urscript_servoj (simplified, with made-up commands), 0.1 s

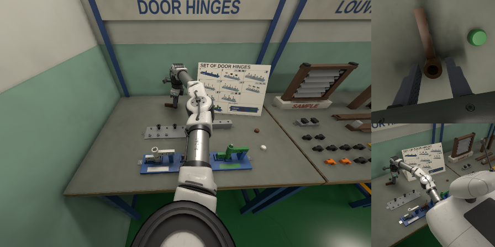R joints 17 99 -102 36 -70 86 123, 954 33 39, 4 11 -99, 97 -26 1, 37. Torso joints 573. Base. Camera 252 -4 518, 72 -3 -69, -4 -100 0
servoj([0.2937, 1.7233, -1.7801, 0.6217, -1.2149, 1.5020, 2.1427])
rq_move(170)
set_torso([0.573])
set_base([0.000, 0.000, 0.0000])

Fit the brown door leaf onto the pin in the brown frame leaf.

servoj([0.2991, 1.7086, -1.7837, 0.6334, -1.2202, 1.4841, 2.1460])
set_base([0.000, 0.000, 0.0001])
